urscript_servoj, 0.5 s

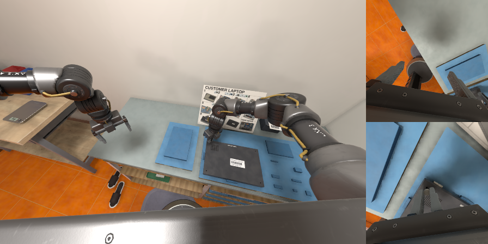R joints 74 23 -107 81 -65 -11 -63, 520 -203 896, 0 0 -100, 50 -87 0, 15. L joints 105 43 -114 118 -72 3 15, 455 297 1099, 0 0 -100, 54 -84 0, 110. Torso joints 901. Base. Camera 117 -3 1593, 63 -3 -78, -5 -100 0
servoj([1.2917, 0.4037, -1.8595, 1.4062, -1.1362, -0.1867, -1.0917]) # right
rq_move(220) # right
servoj([1.8282, 0.7504, -1.9979, 2.0523, -1.2614, 0.0586, 0.2650]) # left
rq_move(0) # left
set_torso([0.901])
set_base([0.000, 0.000, 0.0000])

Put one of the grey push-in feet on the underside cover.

servoj([1.2775, 0.3963, -1.8645, 1.3822, -1.1207, -0.1886, -1.1077]) # right
rq_move(228) # right
set_base([0.000, 0.000, 0.0003])
